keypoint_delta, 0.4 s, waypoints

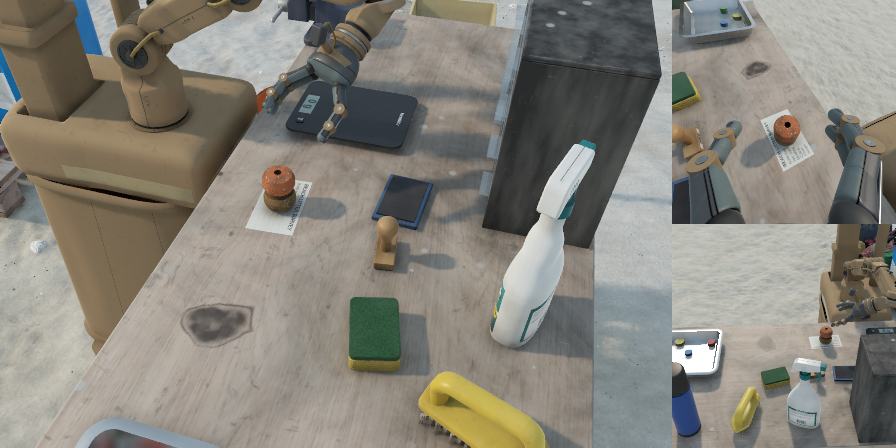R -58 531 750, -56 54 -63, -78 -9 62, 87, tips 0 -51 122, 10 50 123, -10 50 123. Camera 683, 0 71 71, 100 0 0

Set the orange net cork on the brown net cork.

R501498501505500496497499500t500500500i500500500m500500500
